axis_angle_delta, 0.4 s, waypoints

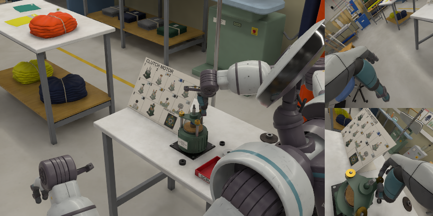R 789 -447 931, -1 -1 -100, 67 -74 0, 9, tips 20 37 133, 28 77 136, 9 56 79. L 635 436 1001, 0 0 -100, -100 0 0, 119, tips 21 14 152, 30 -130 154, 6 -130 154. Base. Camera -319 856 1924, 63 -60 -49, -69 -73 0

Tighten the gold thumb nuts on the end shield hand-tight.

right position: -0.1 -0.1 1.3; rotation: 0.25 0.30 -0.92 0.5; gripper: 1.7; thumb: 0.2 -0.6 0.0; index: -0.1 0.9 -0.1; middle: 0.0 -0.1 0.4
left position: 0.0 0.0 0.0
base: 0.0 0.0 0.0
